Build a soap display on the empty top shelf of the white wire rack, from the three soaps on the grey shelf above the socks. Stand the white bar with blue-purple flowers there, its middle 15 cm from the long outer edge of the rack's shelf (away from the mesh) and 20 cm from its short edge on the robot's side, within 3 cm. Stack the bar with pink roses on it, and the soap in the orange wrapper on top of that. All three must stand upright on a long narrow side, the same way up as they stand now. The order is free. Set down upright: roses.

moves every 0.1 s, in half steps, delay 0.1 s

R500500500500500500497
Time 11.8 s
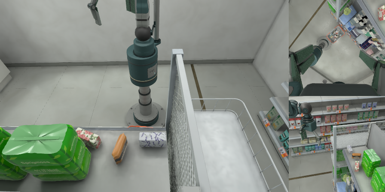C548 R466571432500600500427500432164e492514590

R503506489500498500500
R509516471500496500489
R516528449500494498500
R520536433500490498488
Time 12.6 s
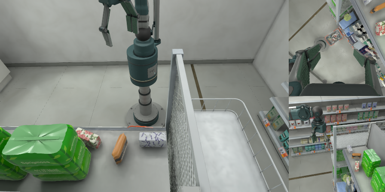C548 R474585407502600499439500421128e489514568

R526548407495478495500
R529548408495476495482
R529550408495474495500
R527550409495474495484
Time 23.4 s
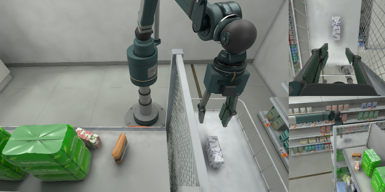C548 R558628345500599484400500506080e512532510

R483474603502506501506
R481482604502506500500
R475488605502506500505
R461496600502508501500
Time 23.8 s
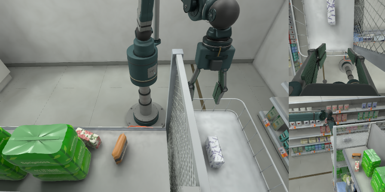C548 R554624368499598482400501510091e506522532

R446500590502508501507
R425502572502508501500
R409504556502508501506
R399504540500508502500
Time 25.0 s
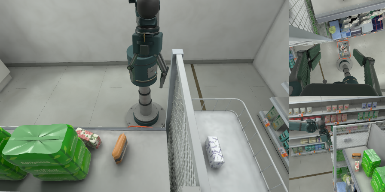C548 R493626385496598479404502528131e491515558

R417502424497510505505
R420504419497510505500
R420504419497508505505
R418504419497506505500
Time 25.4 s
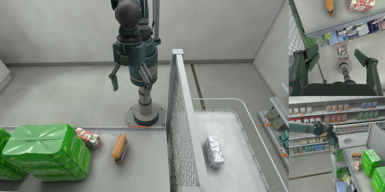C548 R475626369493598479406501534141e489518542

R420506419495506503503
R420504421495506503500
R419502421495506503500
R420504419495506503500
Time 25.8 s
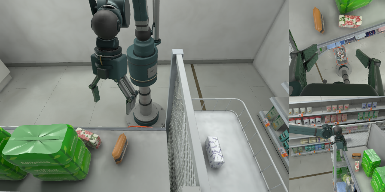C548 R458627352492597478407501537144e484523526

R420506421497506503500
R429504429497504503500
R439504437
R455502453
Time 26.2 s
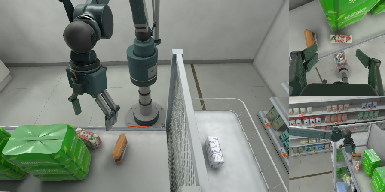C548 R443627337491597478408500540144e478530511

R469502467
R484502484
hold
R500500498
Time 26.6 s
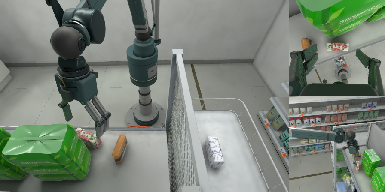C548 R439628333490597477408500540144e477532507

hold
R498504499
R493520496
R487540491
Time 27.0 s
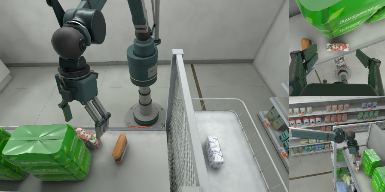C548 R438629333490597476408500540144e476533507

R488556484500498500500
R490560484500498500460
R493550487500500500460
R496534493500500500460
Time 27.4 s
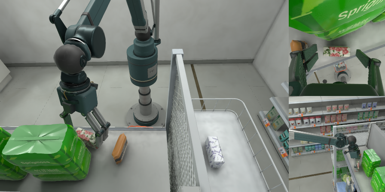C548 R436642329490597476408500539144e475536502

R499516496
hold
R500500500500500500461
hold
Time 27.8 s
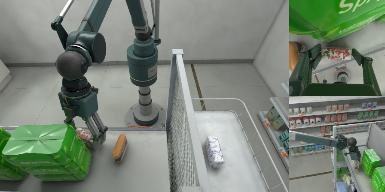C548 R436644329490597476408500539104e475536501

hold
hold
R500500500500500500493
R500500500500500500504
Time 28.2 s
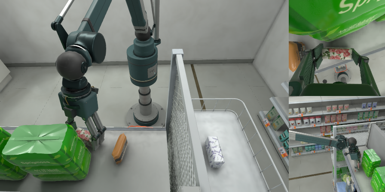C548 R436644329490597476408500539103e475536501

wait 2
R502484501
R509466504
R527448510
R545440516
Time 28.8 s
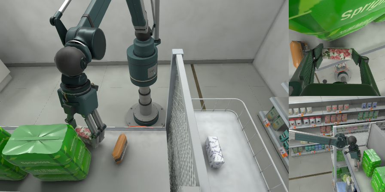C548 R438637330490597476408500539103e476535504

R564438525500502500500
R577440534500506500500
R584448541500508500500
R586456547500510500500
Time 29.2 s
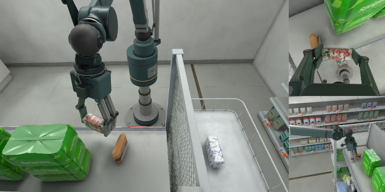C548 R454624337488596476410499543103e483529513

R584464555501514498500
R580472565501516498500
R572480575501516498500
R566486584501518498500
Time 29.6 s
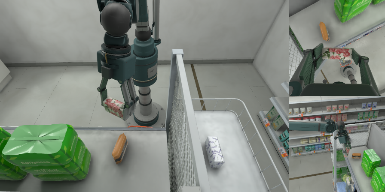C548 R472618351485596477415500553103e489522528

R560494590501520498500
R556498591503520497500
R554502592504520499500
R556502591504522499500
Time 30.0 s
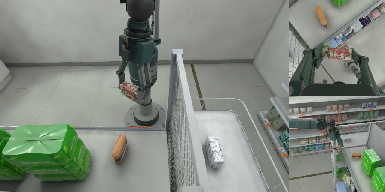C548 R485617371482596479425500566103e492517546

R563500587503524497500
R568498582503524497500
R576498574503524497500
R584498566504524499500
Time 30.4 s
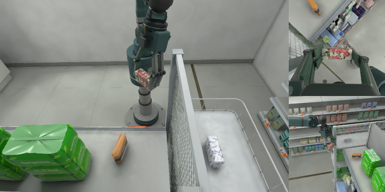C548 R500617389479596482438501578103e493515560

R593500549505524497500
R601502534505524497500
R605504515503524497500
R606504496501524498500
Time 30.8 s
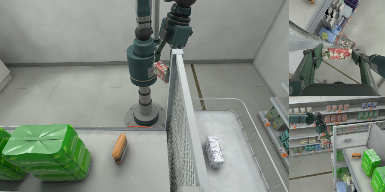C548 R522617398475596487453500589103e496515560

R600502471503524495500
R592502448503524495500
R569502423501522496500
R549502405500522498500
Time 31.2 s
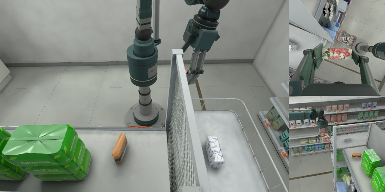C548 R541618388474596493470499596103e504519542

R532504395499522496500
R526504390497520497500
R522504391496518499500
R524504391496518499500
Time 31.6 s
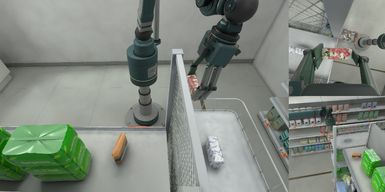C548 R548618365474597498487499599103e513528518

R527510392496516501500
R525514395496514501500
R526518397496512499500
R523518402496512499500
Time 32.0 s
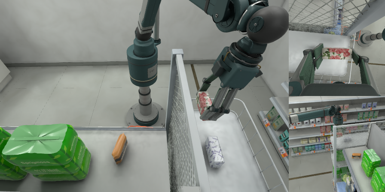C548 R553620342474596501499498600103e520544494

R520518406496508499500
R519516413496504499500
R517518418
R515530426
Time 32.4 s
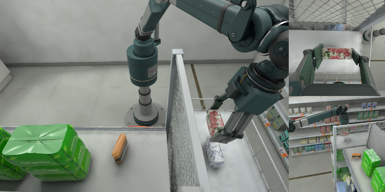C548 R558624323474597502504499600103e526563474

R510540442
R506540468
R501530487
R499514496
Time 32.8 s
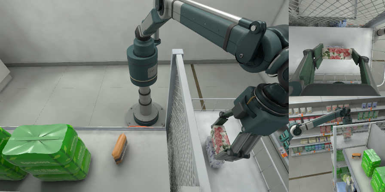C548 R560632315474596501503500600103e528572467

hold
hold
hold
R498502500
R500508500
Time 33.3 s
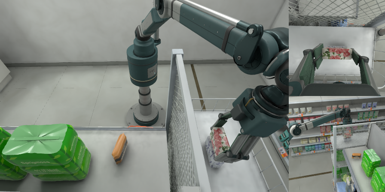C548 R560632315474597500503500600103e528571468

R500510500
R500510500
R500508500
R500508500
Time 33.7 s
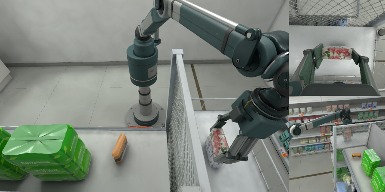C548 R560635315474597500503500600104e528571467

R500498500
hold
hold
hold
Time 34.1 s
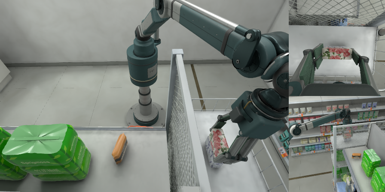C548 R560635315474597501503500600103e528571468

hold
hold
R500500500500500500532
hold
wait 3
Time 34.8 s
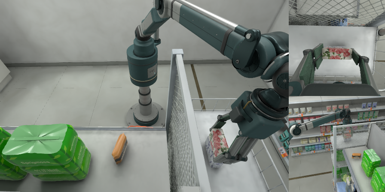C548 R560635315474597501503500600118e528571468

hold
hold
hold
R499480502
R493456504
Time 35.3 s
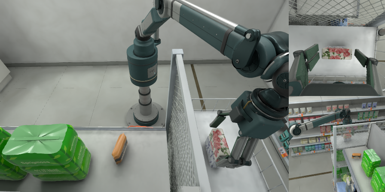C548 R560634315474597500503500600136e528571468

R483434513
R472422519
R464412530500498500500
R459410535500494500495
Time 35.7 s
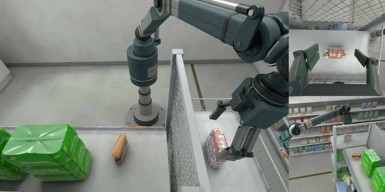C548 R555619318474597501503500600136e525566471

R463408540500488500500
R470404545500484500490
R482404544500482500500
R488402544500480500485
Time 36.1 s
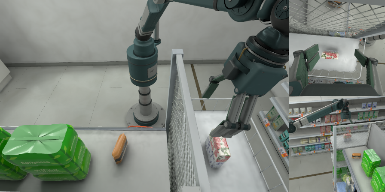C548 R548598327475597498493500600135e520554481

R492402543500476498500
R492402543501474498494
R486404545502474500500
R477408541500472500494
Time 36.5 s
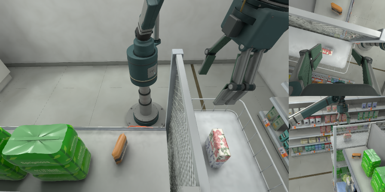C548 R546576337478597494475500597115e517546490

R451420529500470498500
R425438513501470498493
R406462495501470498500
R397480484501470498494
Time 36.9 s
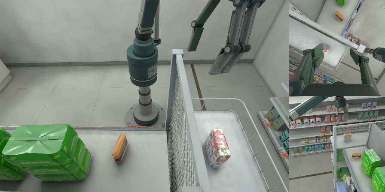C548 R533560342481598490454500589101e510540496

R393492477502470500500
R395500475502468500494
R398512478500468500500
R402530477500470500494
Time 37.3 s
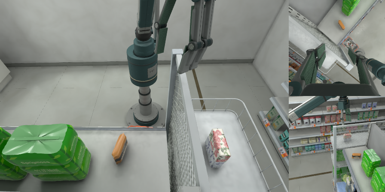C548 R510558337486598488433500575089e500539496

R422558476502470500500
R440580474502470500495
R452592475500472502500
R461596477502474501496
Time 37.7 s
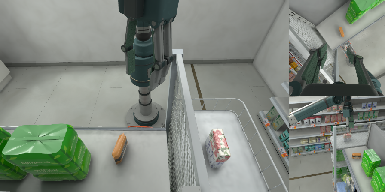C548 R494573332491599486418501557078e493537499

R463596476502474500500
R463596474502476500497
R463594476502478500500
R463596474502480500500
